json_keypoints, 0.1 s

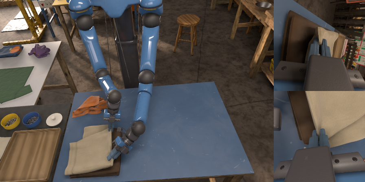R 607 -15 905, 34 -19 -92, 13 -96 24, 7. L 790 18 900, 54 -66 -51, 8 -57 82, 9. Base. Camera 1267 293 1911, -69 -13 -71, -10 99 -8
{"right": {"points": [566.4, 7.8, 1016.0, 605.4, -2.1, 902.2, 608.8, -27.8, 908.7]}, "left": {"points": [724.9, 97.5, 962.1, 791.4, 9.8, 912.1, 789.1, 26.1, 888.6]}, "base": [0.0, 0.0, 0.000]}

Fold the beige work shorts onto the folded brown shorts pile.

{"right": {"points": [566.5, 13.8, 1012.8, 605.2, 4.6, 898.9, 608.5, -20.3, 904.9]}, "left": {"points": [724.4, 103.3, 958.3, 791.1, 16.9, 906.9, 789.2, 31.2, 886.4]}, "base": [0.0, -0.1, 0.000]}
